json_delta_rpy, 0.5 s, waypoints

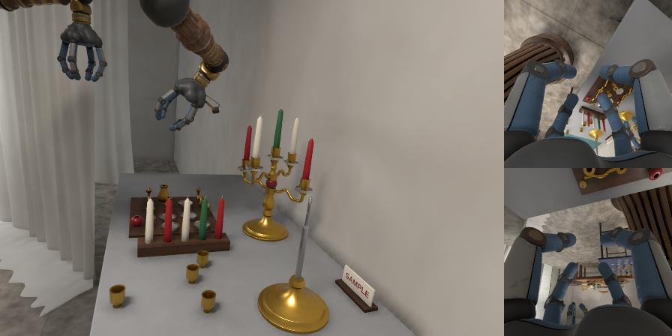R 679 94 333, -44 37 -82, -90 -17 41, 62, tips 0 -41 179, 41 0 179, 0 41 179, -41 0 179. L 471 361 458, 0 0 -100, 66 75 0, 59, tips 0 40 179, 39 0 179, 0 -39 179, -39 0 179. Camera 93 -936 468, 69 68 -24, 71 -69 11

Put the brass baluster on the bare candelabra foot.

{"right": {"position": {"x": 0.2, "y": -1.1, "z": -124.3}, "thumb": {"thumb_x": 0.0, "thumb_y": 0.0, "thumb_z": 0.1}, "index": {"index_x": 0.3, "index_y": 0.0, "index_z": 0.1}, "middle": {"middle_x": 0.0, "middle_y": 0.3, "middle_z": 0.1}, "ring": {"ring_x": -0.3, "ring_y": 0.0, "ring_z": 0.1}}, "left": {"position": {"x": 0.3, "y": -0.6, "z": -123.7}, "thumb": {"thumb_x": 0.0, "thumb_y": 0.9, "thumb_z": 0.0}, "index": {"index_x": -0.1, "index_y": 0.0, "index_z": 0.0}, "middle": {"middle_x": 0.0, "middle_y": 0.1, "middle_z": 0.0}, "ring": {"ring_x": 0.1, "ring_y": 0.0, "ring_z": 0.1}}}
